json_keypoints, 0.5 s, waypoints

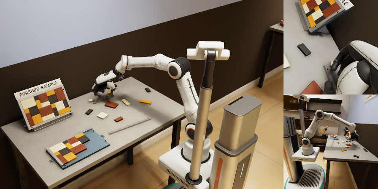R 719 176 901, 6 5 -100, 71 70 8, 18, tips 24 39 155, 25 94 156, 9 62 105, -14 57 93, -30 55 85. Base. Camera -754 1153 1982, 64 -57 -52, -66 -75 2
{"arm": {"points": [712.0, 169.4, 1020.5, 705.5, 162.8, 899.4, 732.2, 188.9, 902.3], "thumb": [24.4, 39.0, 154.5], "index": [24.5, 93.9, 156.1], "middle": [8.9, 61.7, 105.5], "ring": [-13.8, 56.6, 93.4], "little": [-30.3, 55.4, 84.6]}, "base": [0.0, 0.0, 0.000]}

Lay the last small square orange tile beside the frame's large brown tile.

{"arm": {"points": [800.3, 63.0, 989.0, 793.5, 51.9, 868.2, 814.5, 83.0, 870.0], "thumb": [24.5, 38.9, 154.5], "index": [24.7, 93.7, 156.2], "middle": [8.8, 61.8, 105.1], "ring": [-13.9, 56.6, 93.4], "little": [-30.0, 55.4, 84.7]}}
